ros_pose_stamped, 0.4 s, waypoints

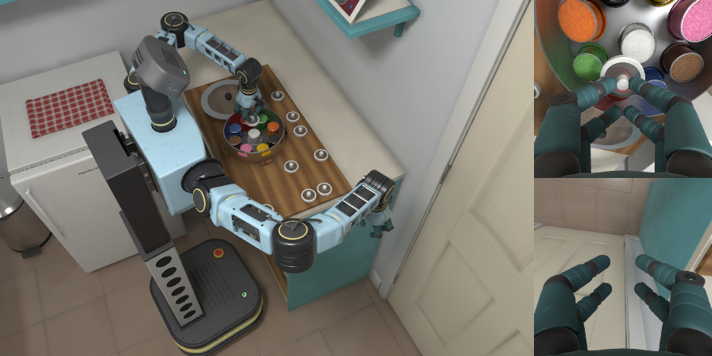R 455 -441 149, 11 0 -99, 0 100 0, 26, tips 19 -21 131, 19 21 131, -19 21 131, -19 -21 131. L 392 173 118, -1 12 -99, -97 -23 -2, 10, tips 19 12 131, 19 -13 130, -19 -8 129, -19 9 129. Base. Camera -129 -873 1337, 28 51 -81, 85 -53 -4
right_pose: {position: {x: 0.4548, y: -0.4413, z: 0.1494}, orientation: {x: -0.002, y: 0.998, z: 0.000, w: 0.055}}
right_gripper: {position: 0.0264}
right_thumb: {thumb_x: 0.0186, thumb_y: -0.0212, thumb_z: 0.1309}
right_index: {index_x: 0.0186, index_y: 0.0214, index_z: 0.1310}
right_middle: {middle_x: -0.0186, middle_y: 0.0214, middle_z: 0.1310}
right_ring: {ring_x: -0.0186, ring_y: -0.0214, ring_z: 0.1310}
left_pose: {position: {x: 0.3924, y: 0.1727, z: 0.1179}, orientation: {x: -0.783, y: 0.618, z: 0.042, w: 0.046}}
left_gripper: {position: 0.0097}
left_thumb: {thumb_x: 0.0188, thumb_y: 0.0124, thumb_z: 0.1306}
left_index: {index_x: 0.0186, index_y: -0.0135, index_z: 0.1303}
left_middle: {middle_x: -0.0186, middle_y: -0.0084, middle_z: 0.1290}
left_ring: {ring_x: -0.0186, ring_y: 0.0085, ring_z: 0.1289}
base: {forward: 0.0000, left: 0.0000, turn_left: 0.000}

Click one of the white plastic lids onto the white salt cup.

right_pose: {position: {x: 0.4552, y: -0.4415, z: 0.1497}, orientation: {x: -0.002, y: 0.998, z: 0.000, w: 0.056}}
right_gripper: {position: 0.0262}
right_thumb: {thumb_x: 0.0186, thumb_y: -0.0212, thumb_z: 0.1303}
right_index: {index_x: 0.0186, index_y: 0.0214, index_z: 0.1305}
right_middle: {middle_x: -0.0186, middle_y: 0.0214, middle_z: 0.1305}
right_ring: {ring_x: -0.0186, ring_y: -0.0214, ring_z: 0.1305}
left_pose: {position: {x: 0.3765, y: 0.1534, z: 0.1111}, orientation: {x: -0.784, y: 0.618, z: 0.043, w: 0.040}}
left_gripper: {position: 0.0000}
left_thumb: {thumb_x: 0.0189, thumb_y: 0.0089, thumb_z: 0.1294}
left_index: {index_x: 0.0186, index_y: -0.0084, index_z: 0.1284}
left_middle: {middle_x: -0.0186, middle_y: -0.0084, middle_z: 0.1286}
left_ring: {ring_x: -0.0186, ring_y: 0.0084, ring_z: 0.1285}
base: {forward: 0.0000, left: -0.0001, turn_left: 0.000}
